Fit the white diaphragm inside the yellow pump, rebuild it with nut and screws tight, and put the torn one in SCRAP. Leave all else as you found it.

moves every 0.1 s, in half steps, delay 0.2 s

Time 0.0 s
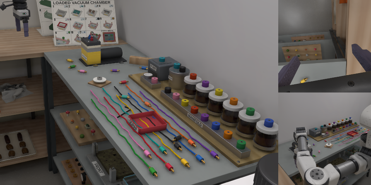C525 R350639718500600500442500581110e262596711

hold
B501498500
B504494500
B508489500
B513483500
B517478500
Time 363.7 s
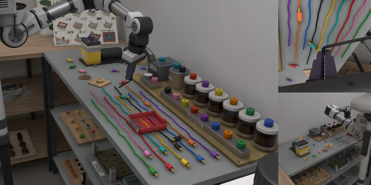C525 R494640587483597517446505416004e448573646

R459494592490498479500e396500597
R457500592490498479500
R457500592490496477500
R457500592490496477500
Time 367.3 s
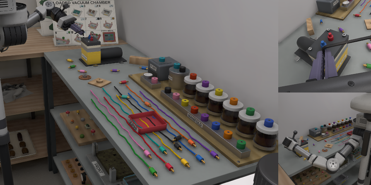C525 R429637725583547470467499406004e332639673

R500510500
hold
hold
hold
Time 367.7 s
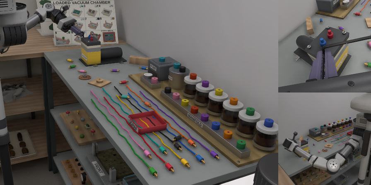C525 R429639725583546470466500406004e332640672

R500502500500500500512
hold
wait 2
R500498500
hold
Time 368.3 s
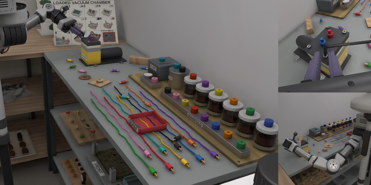C525 R429639725583546470466499406016e332641672

hold
hold
R492494503
R484486505499500502500
R483486507494494512500
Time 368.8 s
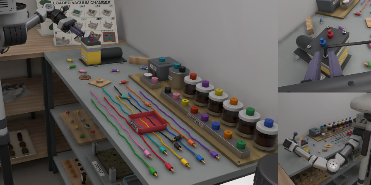C525 R429639725583546470466500406016e332641672

R489490503486486522500
R495490502483482527500
R496490503485482528500
R496490503485482528500
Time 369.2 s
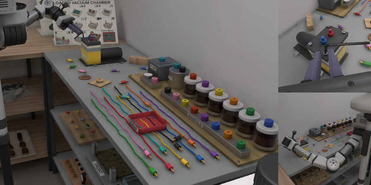C525 R426637726581552471471492405016e330636673

R496490503486480527500
R497490501488478528500
R497490501488478528500
R496488503489476526500
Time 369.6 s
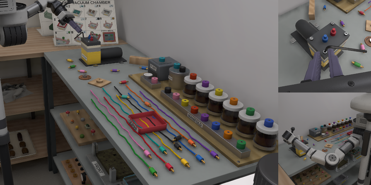C525 R425635726572565476489477403016e328625676

R496490503490476524500
R497490501490476524500
R498488499490474524500
R500490496492474525500
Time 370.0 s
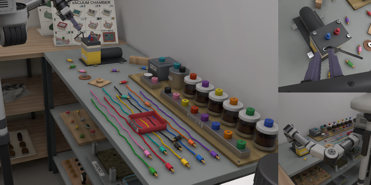C525 R424632727561577481511468406016e328615678

R501492494494474524500
R504496493494472524500
R504498493495472522500
R504500493495472522500
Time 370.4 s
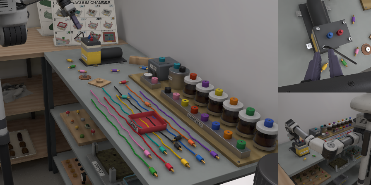C525 R424630726549586487535467413016e329604679

R505502491495470522500
R505502491498470521500
R505502491501470521500
R505502491501470521500
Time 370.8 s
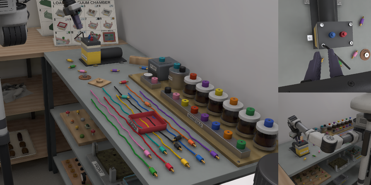C525 R425631724536593493559471425016e331595680

R505502491502470519500
R504502493502470519500
R504502493503468520500
R505502491504468518500
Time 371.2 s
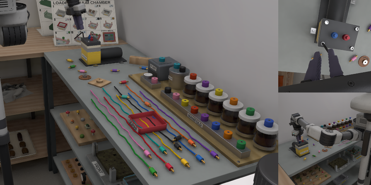C525 R426631722520598501580484442016e337584680

R505502491505470516500
R504506493505478512500
R503512495503486508500
hold
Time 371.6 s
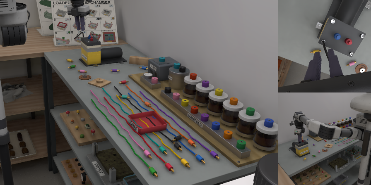C525 R427632721507600506592496460016e341578681

hold
R500500500
hold
R500502500
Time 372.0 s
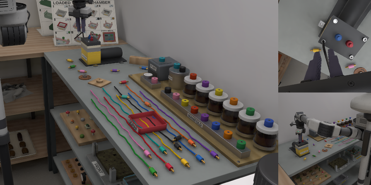C525 R427633720503600508594499466016e343576681

R500508500
R501514498
R501518498
R500516500
R500510500
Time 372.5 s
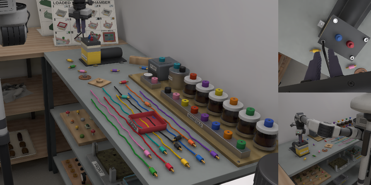C525 R427635720503600508594500466016e343577681

hold
hold
R500500500502500501484
hold
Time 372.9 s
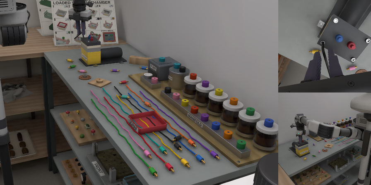C525 R427637720503600508594499466016e343578682

R500500500500500500500
hold
hold
hold
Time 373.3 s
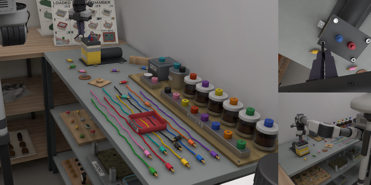C525 R427637720503600508594500466004e343578681

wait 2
R502500501489500503500
R501498503481502506500
R501500503487508504500
R499502502496518503500
R496502503500528500500
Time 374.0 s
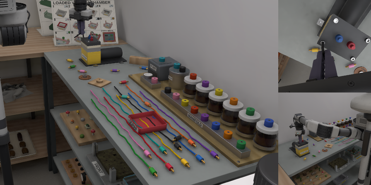C525 R428637720501600501594499466003e345579683

R496502503500534500500
R494502503500538500500
R494502503502540501500
R495502504502540501500
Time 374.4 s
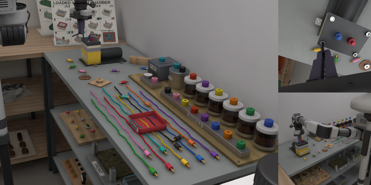C525 R427637720500600498586499450003e346580683

R495502504502540501500
R495502504503540499500
R495502504503540499500
R495502504503540499500
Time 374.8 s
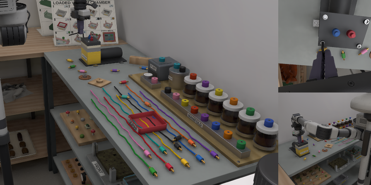C525 R426637721500600498570499428003e346582684

R497502505503540499500
R497502505503542499500
R497502505503542499500
R497502505503542499500
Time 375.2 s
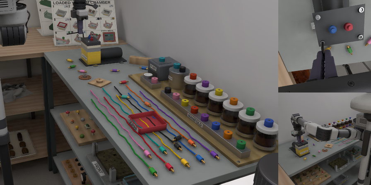C525 R425637722500600498549498413004e345583684

R496502507503542499500
R498502508503544499500
R499502506503542499500
R499502506504536497500
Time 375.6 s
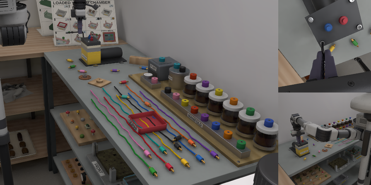C525 R425637723499600498524498403004e345585685

R500502504502530496500
R498502504502522496500
hold
hold
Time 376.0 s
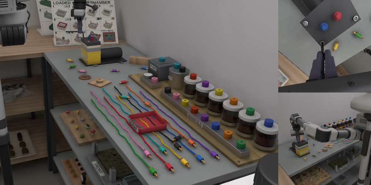C525 R425637724499600498502498400004e346586685

R500502500501498498500
R498502499501488498500
R499502497502484496500
R499502497501484498500
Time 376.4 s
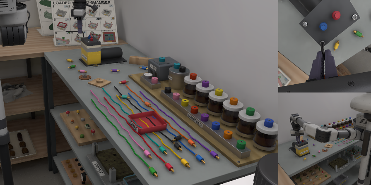C525 R425637724499600498502498400004e346586685

R499500497500490500500
R500498500
R500494500
R500490500
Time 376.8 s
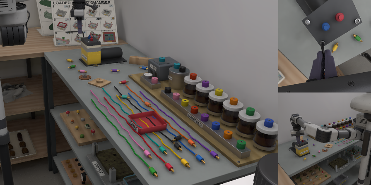C525 R425637724501600499512499401003e345585684

R500490500502500501500
hold
hold
hold
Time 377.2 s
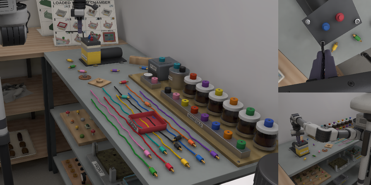C525 R425636724500600499512499401003e345585685

R500500500
hold
hold
R498500499
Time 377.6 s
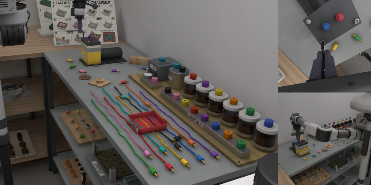C525 R425635724500600499512499401003e345584684

hold
R500498500
hold
hold
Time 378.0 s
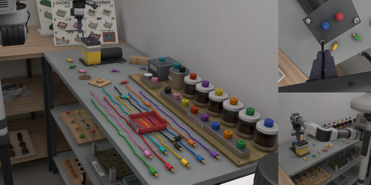C525 R425635724500600499512499401003e345584684

R501488498500486500500
R504478497500472500500
R511476492500464500500
R520480488500462500500
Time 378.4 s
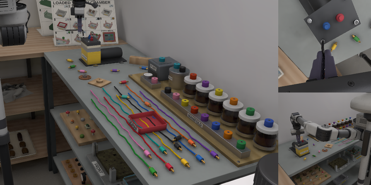C525 R425633723500600499519499402003e345584684

R527488483500462500500
R528496481500462500500
R528500481500462500500
R528500481498462499500
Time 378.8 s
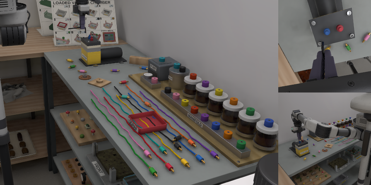C525 R429630720500600499546500411003e348580684

R531500480499462497500
R531500480501462498500
R528500481500462500500
R528500481500462500500
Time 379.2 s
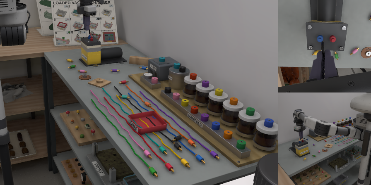C525 R436630716501600499569499428003e352577685

R531500480500462500500
R529498479500462500500
R528498481500462500500e522498505
R528500481500460500500e521518511
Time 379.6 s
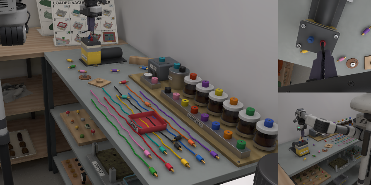C525 R442630712500600499587499451003e356575685

R530504482500460500500e522516509
R527508483500462500500
R519514485500464500500
R512518490498470499500
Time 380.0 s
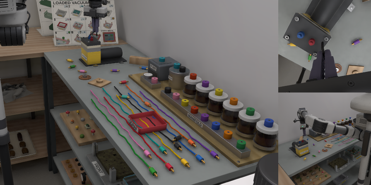C525 R448630708500600499598500479003e361576686

R505514498498482499500
hold
hold
hold
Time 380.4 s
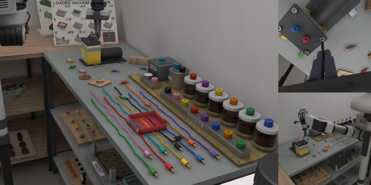C525 R451633706500600499600500497003e363576687

R498506504502502501500
R499512506502504501500
R500512504
R499510502
R499508502
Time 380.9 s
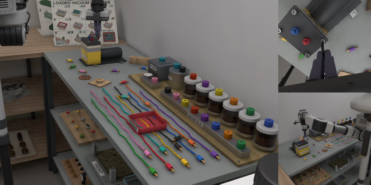C525 R450635707500600499600500495003e363576687

R500508500
hold
R498504499
hold
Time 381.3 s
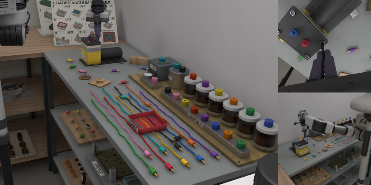C525 R450637707500600500600500495003e363577687

hold
R497502501497508501500
R496502500497518501500
R494502499500528500500
R493502501502536501500
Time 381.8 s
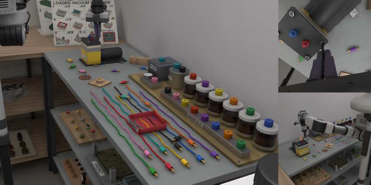C525 R450637707500600499600499491003e363578687

R493502501501538503500
R493502501501540503500
R493502501502540501500
R492502503502540501500
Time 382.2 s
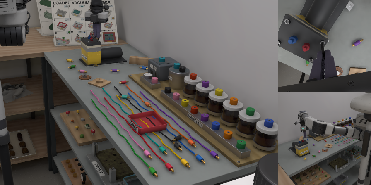C525 R449637708501600499595499468003e362579687

R492502503501540503500
R494502503501540503500
R494502503502540501500
R494502503502542501500
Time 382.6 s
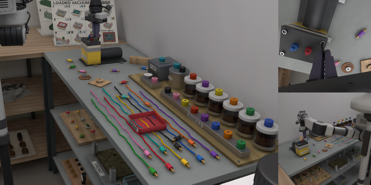C525 R448637708500600499583499444003e361581688

R494502503502542501500
R494502503502542501500
R495502504502542501500
R495502504502544501500
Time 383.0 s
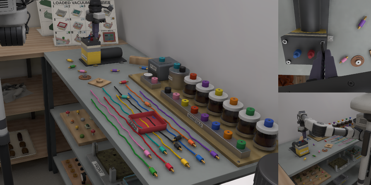C525 R447637709500600499565499424004e360582688

R495502506502544501500
R495502506503542499500
R495502504503538499500
R496502503503530499500
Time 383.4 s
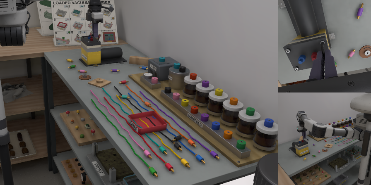C525 R447637710500600498542498409004e360584688

R496502503502520501500
hold
hold
R498502499503498499500
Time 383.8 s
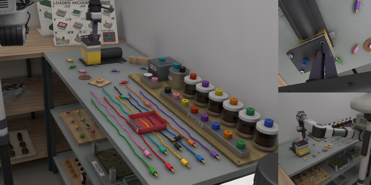C525 R447637710500600498529498404004e360585689

R498502499503490499500
R499502497500484500500
R499502497500482500500
R499500497
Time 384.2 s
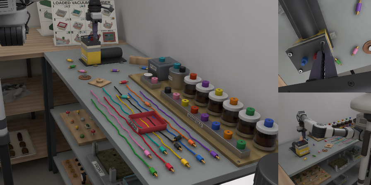C525 R447637710500600499536499407004e360584689

R498498499
R498494499499498502500
R498488499
hold
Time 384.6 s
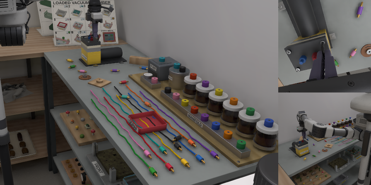C525 R447637710501600499541499409003e360584688

hold
hold
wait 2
R500492500500486500500
R501486503500470500500
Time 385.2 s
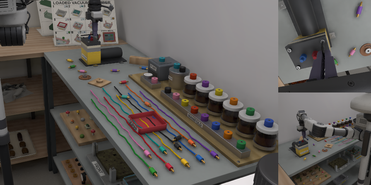C525 R446635710500600499542499409003e360583688

R498486508500462500500
R495492513500462500500
R493496517500462500500e500498500
R495500518500462500500
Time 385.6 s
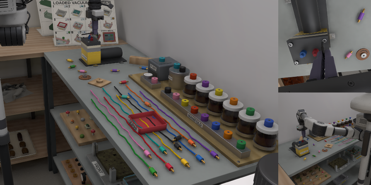C525 R446633711500600499558499418003e360581688

R495500518500462500500
R495500518502462501500
R494500520502462501500
R494500520500462500500
